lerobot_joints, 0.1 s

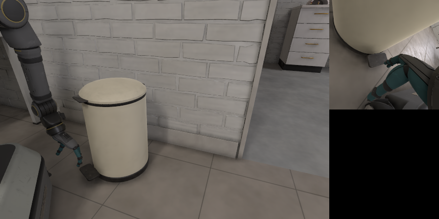R joints -43 83 6 94 101 -30 -21, 306 204 109, -25 9 -96, 74 -63 -25, 81, tips 13 -10 103, 18 89 104, 3 90 105. Torso joints 102. Camera 405 -489 599, 37 83 -43, 91 -41 0
{"j1.pos": -42.9, "j2.pos": 82.6, "j3.pos": 6.1, "j4.pos": 93.5, "j5.pos": 101.2, "j6.pos": -29.6, "j7.pos": -20.7, "grip.pos": 100, "thumb_x.pos": 12.6, "thumb_y.pos": -10.3, "thumb_z.pos": 103.3, "index_x.pos": 17.8, "index_y.pos": 89.0, "index_z.pos": 104.3, "middle_x.pos": 3.4, "middle_y.pos": 89.6, "middle_z.pos": 105.3, "t1.pos": 101.6}

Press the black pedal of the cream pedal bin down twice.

{"j1.pos": -41.5, "j2.pos": 84.0, "j3.pos": 6.5, "j4.pos": 91.9, "j5.pos": 102.0, "j6.pos": -29.3, "j7.pos": -21.8, "grip.pos": 100, "thumb_x.pos": 12.6, "thumb_y.pos": -10.3, "thumb_z.pos": 103.3, "index_x.pos": 17.8, "index_y.pos": 89.0, "index_z.pos": 104.3, "middle_x.pos": 3.4, "middle_y.pos": 89.6, "middle_z.pos": 105.3, "t1.pos": 101.6}
